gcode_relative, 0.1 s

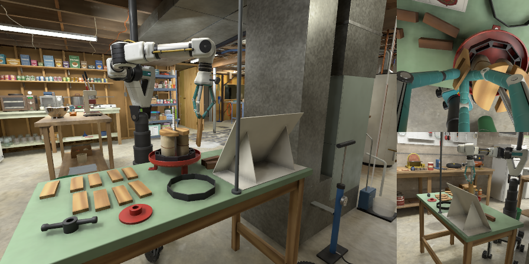R 625 -247 253, -14 3 -99, -74 -67 8, 3, tips 0 -11 198, 4 5 197, -4 5 197. Base. Camera 1053 -1045 342, -47 86 -18, 88 48 -1

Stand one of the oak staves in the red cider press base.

G91 G1 X-6.0 Y-4.5 Z-2.4 A0.0 B0.0 C0.0 S12.9
